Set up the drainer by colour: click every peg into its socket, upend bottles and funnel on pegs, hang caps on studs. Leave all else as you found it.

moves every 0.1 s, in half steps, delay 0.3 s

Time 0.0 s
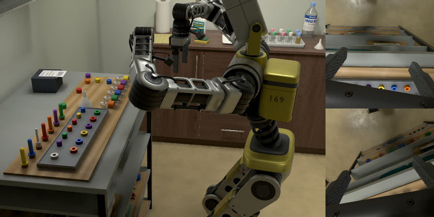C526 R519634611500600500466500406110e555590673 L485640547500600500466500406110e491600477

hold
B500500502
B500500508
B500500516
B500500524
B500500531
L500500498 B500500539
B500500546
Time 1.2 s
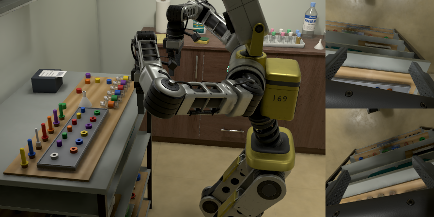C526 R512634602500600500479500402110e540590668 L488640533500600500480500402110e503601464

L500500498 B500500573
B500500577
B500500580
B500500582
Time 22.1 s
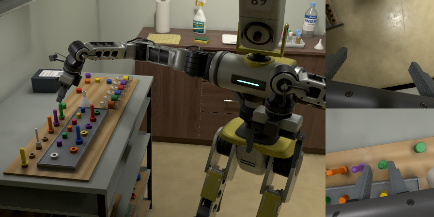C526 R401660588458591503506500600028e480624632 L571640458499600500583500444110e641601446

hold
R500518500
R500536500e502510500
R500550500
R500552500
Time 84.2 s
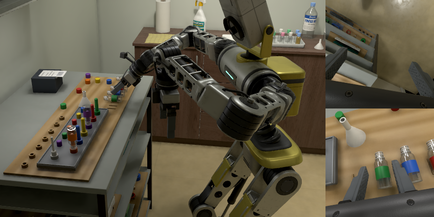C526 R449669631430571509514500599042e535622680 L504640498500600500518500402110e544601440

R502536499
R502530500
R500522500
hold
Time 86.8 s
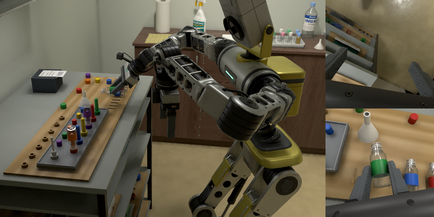C526 R447666626430571508481471594029e531621678 L504640498500600500518500402110e544601440

R487472462563430495500
R487472462563430497500
R488474464563432497500
R488474464565432498500
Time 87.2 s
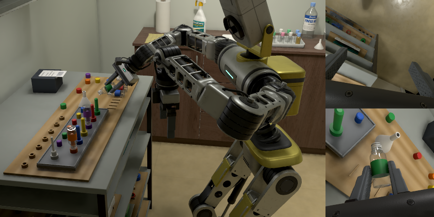C526 R444660618430571505441438551029e524619674 L504640498500600500518500402110e544601440

R487472462565430498500e474474479
R487472462563430497500
R487472462563432497500
R489474462564432500500
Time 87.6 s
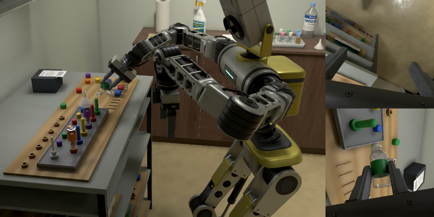C526 R442654610429571503430431484029e518616670 L504640498500600500518500402110e544601440

R486472464564432502500
R486472464562432501500
R490478467556440500500
R492486473546450499500
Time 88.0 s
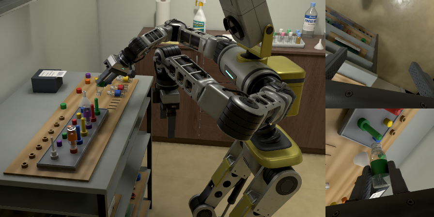C526 R439648601430571500453454424029e512611664 L504640498500600500518500402110e544601440

R495498480533464500500
R497512489518478501500e496490493
R497516495508490502500e499496498
hold
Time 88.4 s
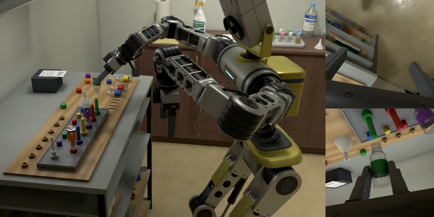C526 R437644594430572498494491401029e509606659 L504640498500600500518500402110e544601440

hold
R500500500500500500500
hold
R500506500
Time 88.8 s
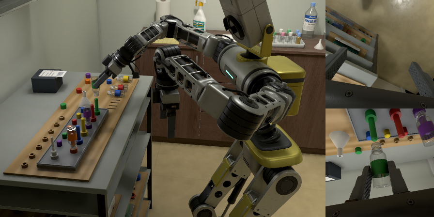C526 R436646593430571497504500400029e508605658 L504640498500600500518500402110e544601440

R498516501500500498500
R498524501
R498526501
R500530500
R502540500
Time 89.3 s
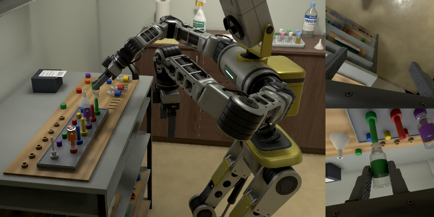C526 R436648593430572497504500400029e508606658 L504640498500600500518500402110e544601440

R502546500
R500544500
R500536500
R500526500
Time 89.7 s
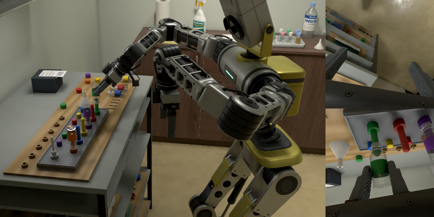C526 R436656593430572497504500400029e507608658 L504640498500600500518500402110e544601440

R500514500
R500506500
hold
hold
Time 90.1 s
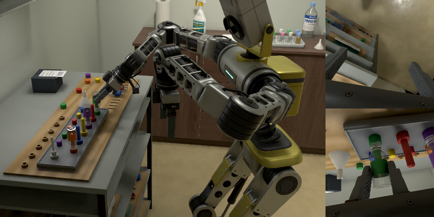C526 R436663593430572497504500400029e506612658 L504640498500600500518500402110e544601440

R500502500500500500510
hold
R500500500
hold
hold
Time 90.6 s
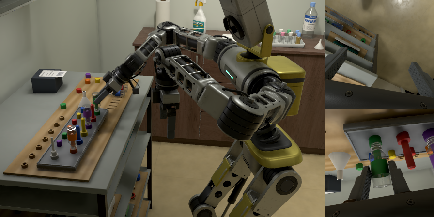C526 R436663593430572497504500400039e506612658 L504640498500600500518500402110e544601440

hold
R510484500
R520466501
R530452505494506500500
R532452512488514499500
R527468523473530499500
